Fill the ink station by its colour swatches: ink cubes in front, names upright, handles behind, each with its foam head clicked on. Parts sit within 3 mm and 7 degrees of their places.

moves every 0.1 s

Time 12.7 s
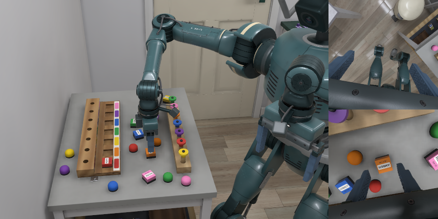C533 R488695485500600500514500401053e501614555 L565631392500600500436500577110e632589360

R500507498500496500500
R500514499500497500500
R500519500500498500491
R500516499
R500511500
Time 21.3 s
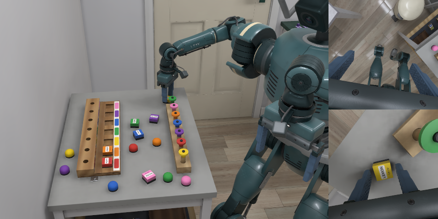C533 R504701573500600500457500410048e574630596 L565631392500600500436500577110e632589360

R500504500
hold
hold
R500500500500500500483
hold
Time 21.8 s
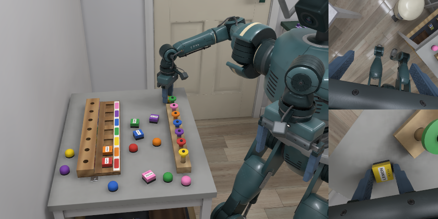C533 R504702574500600500457499410035e574630596 L565631392500600500436500577110e632589360

hold
hold
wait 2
R499493499500499500500
R497485496500497500500
R490479486501488500500
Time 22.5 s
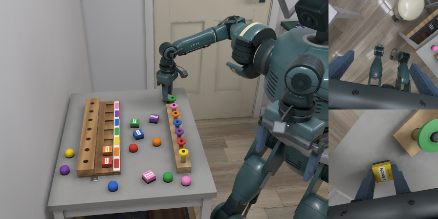C533 R504699573500600500459499409032e574629596 L565631392500600500436500577110e632589360

R481477474501478500500e473495501
R474481464500470500500e461497499
R469485458500465500500e452496496
R467489456500464500500e446495491
R467492455499464500500e448494488
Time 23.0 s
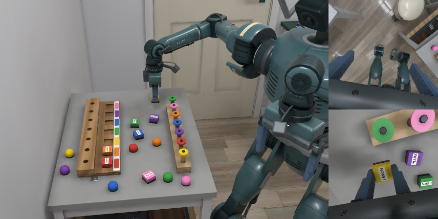C533 R489690553500600500514500401032e551626594 L565631392500600500436500577110e632589360

R468494456500464501500e449494483
R468495457500464501500
R467497456499463501500
R467499456499463501500
R467500456500463501500
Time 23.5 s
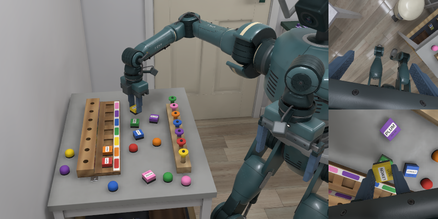C533 R471688529500600500575500434032e523621582 L565631392500600500436500577110e632588360

R468501456500464501500
R468503456499464501500
R467506456499463501500
R470510460500467501500
R476513467500473501500e478498460
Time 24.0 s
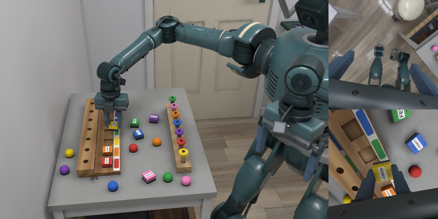C533 R454691505500600500600500496032e503617559 L565631392500600500436500577110e632588360

R484515479499482501500
R492513491500492501500
R498508499500498500500
R500502500
R501500501500500500500
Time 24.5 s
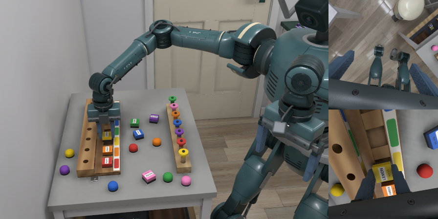C533 R449697499500600500599500513032e499618551 L565631392500600500436500577110e632589360

hold
hold
R500500500
R500501500
R500504499
R500506499
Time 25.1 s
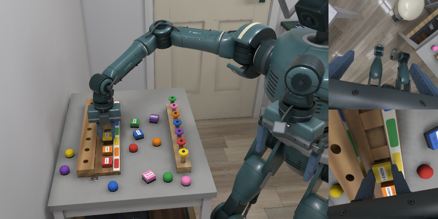C533 R449698499500600500599500513032e499618551 L565631392500600500436500577110e632589360

R500508500
R500508500
R500507500
R500505500
hold
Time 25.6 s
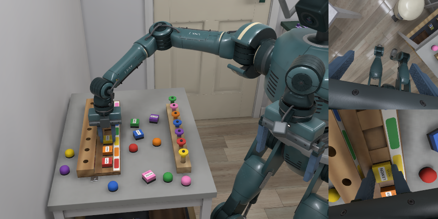C533 R450701499500600500599500513032e498619550 L565631392500600500436500577110e632589360

hold
hold
R500500499500500501511
hold
R500500500500500500500
hold
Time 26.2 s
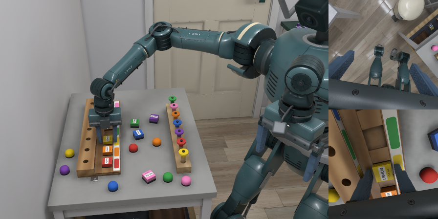C533 R449701499500600500599500513043e498619550 L565631392500600500436500577110e632589360

hold
hold
R500493500500500500510
R501486501
R505482507
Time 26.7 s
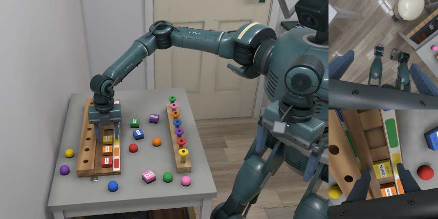C533 R450697499500600500599500513053e499618551 L565631392500600500436500577110e632589360

R511481515500501500500
R520484528500502500500
R527489538500503500500
R532494543500504499500
R532498544500504499500
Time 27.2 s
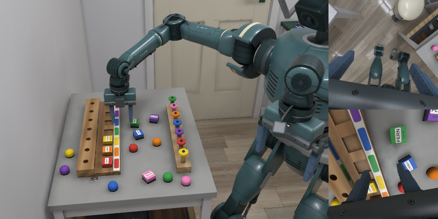C533 R461691515500600500600500508053e511618570 L565631392500600500436500577110e632589360

R528503539500503500500
R523507531500502500500
R514510519500502499500
R505510508
R502507502
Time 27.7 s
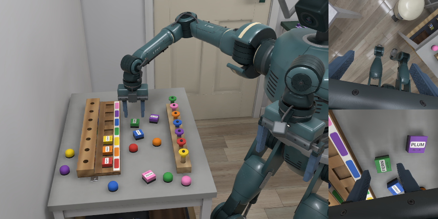C533 R472694529500600500600500504053e523620581 L565631392500600500436500577110e632589360

hold
hold
hold
R499503499500502500500
R499507499500504500500
R499513500
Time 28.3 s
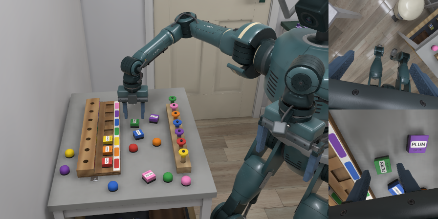C533 R472696529500600500600500501053e522620581 L565631392500600500436500577110e632589360

R499517500500502500491
R500515500
R500510500
R500505500
hold
